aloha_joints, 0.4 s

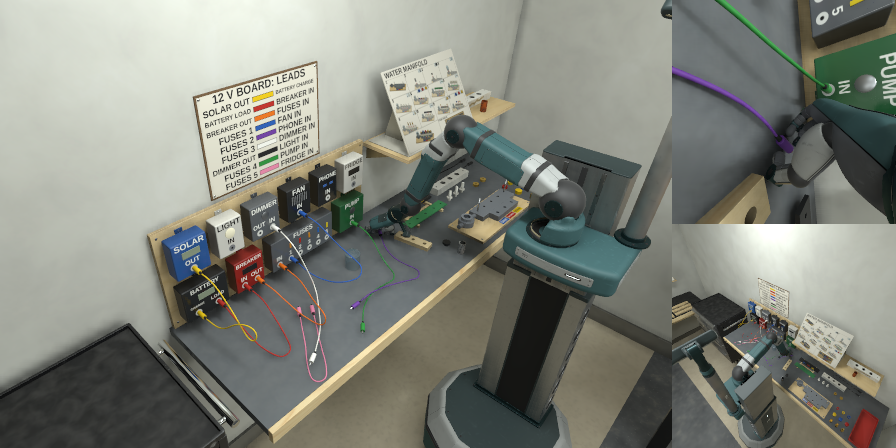R joints 91 67 94 -24 -44, 38 -609 839, -42 -22 -88, 54 -84 -5, 18, tips 17 25 106, 17 71 107, 6 44 72. Torso joints 777. Base. Camera 1275 307 1951, -60 -56 -57, -68 73 0
[1.587, 1.168, 1.645, -0.416, -0.768, 0.18, 0.017, 0.025, 0.106, 0.017, 0.071, 0.107, 0.006, 0.044, 0.072, 0.777, 0.000, 0.000, 0.000]

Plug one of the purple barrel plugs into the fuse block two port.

[1.589, 1.159, 1.650, -0.411, -0.770, 0.13, 0.017, 0.029, 0.106, 0.017, 0.068, 0.108, 0.006, 0.044, 0.075, 0.777, 0.000, 0.000, 0.000]
